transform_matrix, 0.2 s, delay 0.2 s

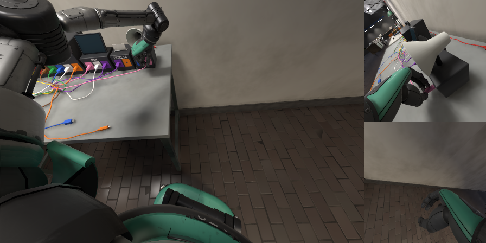R 390 -386 361, 1 1 -100, 96 -27 1, 24, tips 15 27 124, 24 66 125, 6 66 125, -10 40 66, -21 39 59. L 620 422 50, 11 8 -99, 26 -96 -5, 2, tips 7 -40 123, 23 -60 125, 7 -56 126, -11 -43 56, -22 -42 51. Base. Head 21 46. Camera 159 28 385, 48 25 -84, 35 -93 -8
right matrix: 0.268 0.963 0.010 0.390 0.963 -0.268 0.012 -0.386 0.014 0.007 -1.000 0.361; gripper: 0.024; thumb: 0.015 0.027 0.124; index: 0.024 0.066 0.125; middle: 0.006 0.066 0.125; ring: -0.010 0.040 0.066; little: -0.021 0.039 0.059
left matrix: 0.959 0.262 0.107 0.620 0.254 -0.964 0.082 0.422 0.125 -0.052 -0.991 0.050; gripper: 0.002; thumb: 0.007 -0.040 0.123; index: 0.023 -0.060 0.125; middle: 0.007 -0.056 0.126; ring: -0.011 -0.043 0.056; little: -0.022 -0.042 0.051
base: 0.000 0.000 0.000
head: 0.371 0.801

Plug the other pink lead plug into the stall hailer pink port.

right matrix: 0.268 0.963 0.006 0.394 0.963 -0.268 0.012 -0.385 0.013 0.003 -1.000 0.360; middle: 0.006 0.067 0.125
left matrix: 0.960 0.250 0.125 0.630 0.241 -0.967 0.081 0.418 0.141 -0.048 -0.989 0.050; gripper: 0.000; thumb: 0.020 -0.076 0.104; index: 0.021 -0.042 0.118; middle: 0.004 -0.035 0.114; ring: -0.011 -0.043 0.055; little: -0.021 -0.041 0.051
head: 0.369 0.801
